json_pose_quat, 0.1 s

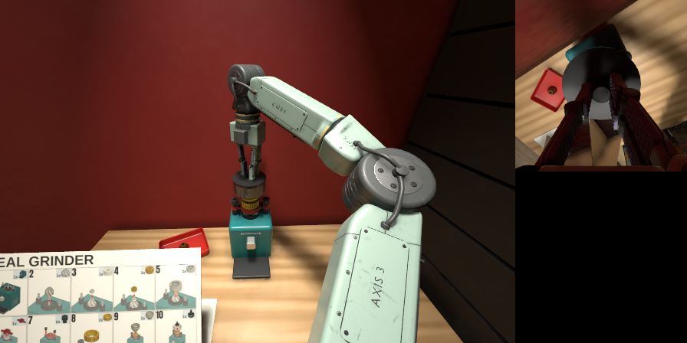R 701 216 313, 0 0 -100, -16 -99 0, 22. Base. Camera 242 30 577, 83 29 -47, 33 -94 0
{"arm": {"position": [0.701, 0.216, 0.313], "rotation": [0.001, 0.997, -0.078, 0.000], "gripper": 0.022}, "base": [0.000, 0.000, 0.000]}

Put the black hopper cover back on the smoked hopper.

{"arm": {"position": [0.702, 0.215, 0.308], "rotation": [0.000, 0.997, -0.078, 0.000], "gripper": 0.016}}
